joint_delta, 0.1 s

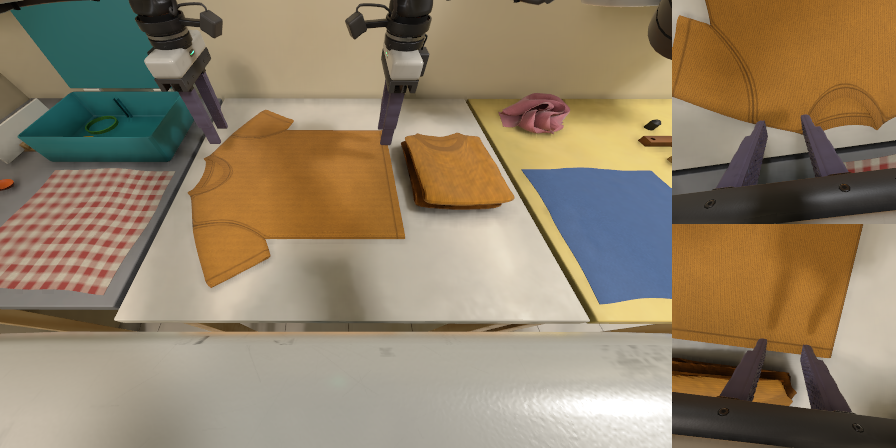R joints 113 7 -126 52 -52 80 -56, 598 -113 853, 0 0 -100, 100 -1 0, 46. L joints 113 27 -125 56 -60 83 -70, 602 275 853, 0 0 -100, -100 1 0, 46. Torso joints 216. Base. Head 0 57. Camera 140 0 1172, 54 0 -84, 0 -100 0

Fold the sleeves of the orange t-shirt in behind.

R496501499503497494501500 L496501500502498495501500 B500500500
